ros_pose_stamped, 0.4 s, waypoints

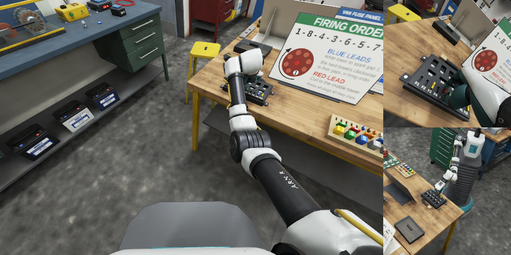R 700 -274 52, 4 -2 -100, 81 -58 4, 4, tips 16 34 124, 16 61 125, 7 45 63, -10 43 56, -22 42 51. Base. Camera 101 -3 531, 59 -1 -81, -1 -100 0
pose: {position: {x: 0.6995, y: -0.2738, z: 0.0524}, orientation: {x: 0.889, y: 0.458, z: 0.014, w: 0.017}}
gripper: {position: 0.0035}
thumb: {thumb_x: 0.0156, thumb_y: 0.0344, thumb_z: 0.1236}
index: {index_x: 0.0163, index_y: 0.0613, index_z: 0.1247}
middle: {middle_x: 0.0069, middle_y: 0.0445, middle_z: 0.0628}
ring: {ring_x: -0.0100, ring_y: 0.0429, ring_z: 0.0562}
little: {little_x: -0.0217, little_y: 0.0416, little_z: 0.0512}
base: {forward: 0.0000, left: 0.0000, turn_left: 0.000}

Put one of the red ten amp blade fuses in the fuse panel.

pose: {position: {x: 0.6973, y: -0.2736, z: 0.0418}, orientation: {x: 0.889, y: 0.458, z: 0.009, w: 0.013}}
gripper: {position: 0.0000}
thumb: {thumb_x: 0.0211, thumb_y: 0.0719, thumb_z: 0.1037}
index: {index_x: 0.0225, index_y: 0.0260, index_z: 0.1054}
middle: {middle_x: 0.0069, middle_y: 0.0446, middle_z: 0.0628}
ring: {ring_x: -0.0101, ring_y: 0.0431, ring_z: 0.0558}
little: {little_x: -0.0213, little_y: 0.0416, little_z: 0.0513}
